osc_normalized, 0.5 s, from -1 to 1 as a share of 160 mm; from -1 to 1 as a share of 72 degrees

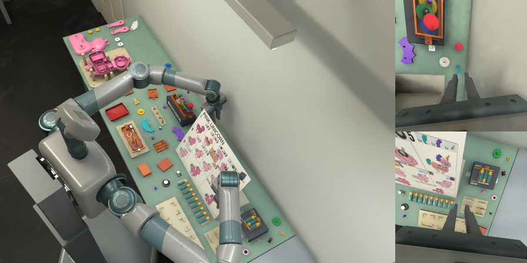R 390 -447 968, 0 1 -100, -19 -98 -1, 22. L 753 -60 897, 16 -4 -99, 99 -5 16, 21. Base. Camera -164 -797 2421, 42 40 -81, 72 -69 4

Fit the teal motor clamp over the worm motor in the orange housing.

[0.005, -0.003, 0.000, 0.000, 0.000, 0.000, 0.66, 0.003, -0.002, -0.215, 0.000, 0.000, 0.000, 0.67, 0.000, 0.000, 0.000]
